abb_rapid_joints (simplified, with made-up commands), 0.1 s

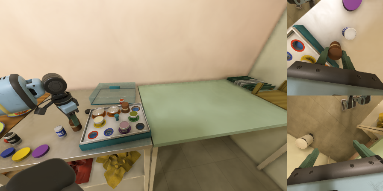R joints 38 126 25 112 136 -101 33, 340 -369 337, 0 0 -100, 0 100 0, 110. L joints 114 99 -81 115 92 -92 11, 356 527 69, 0 0 -100, 10 100 0, 41. Torso joints 348. Base. Head 30 32. Camera 212 44 450, 74 42 -53, 49 -87 0
T_ROB_R: MoveAbsJ [37.6,126.0,24.9,112.2,136.1,-100.6,33.0], v10, fine, tool0;
T_ROB_R: g_MoveTo 110.0;
T_ROB_L: MoveAbsJ [114.1,98.9,-80.5,115.5,91.8,-91.8,11.2], v10, fine, tool0;
T_ROB_L: g_MoveTo 40.9;
Set_torso [347.6];
Set_base [0.0,0.0,0.0];
Set_head [29.5,32.2];

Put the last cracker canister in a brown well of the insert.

T_ROB_R: MoveAbsJ [37.5,126.1,24.8,112.2,136.1,-100.6,32.9], v10, fine, tool0;
T_ROB_L: MoveAbsJ [116.1,95.6,-75.3,113.9,94.2,-98.8,13.2], v300, fine, tool0;
T_ROB_L: g_MoveTo 37.9;
Set_base [0.0,0.1,0.0];
